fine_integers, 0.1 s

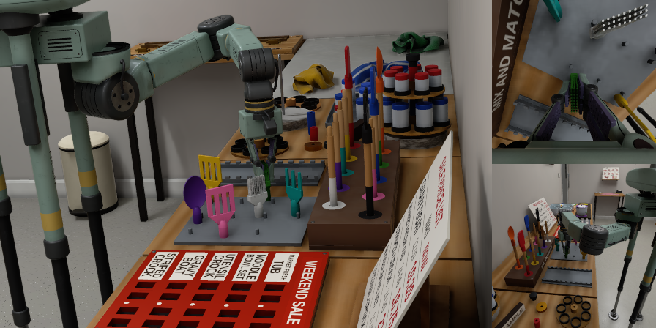R 576 -68 68, 0 0 -100, -93 -36 0, 11. Base. Camera 757 -1766 655, -12 94 -31, 99 10 -8
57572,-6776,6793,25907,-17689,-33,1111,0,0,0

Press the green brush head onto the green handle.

57622,-6775,7943,25870,-17746,-30,1,-7,5,0
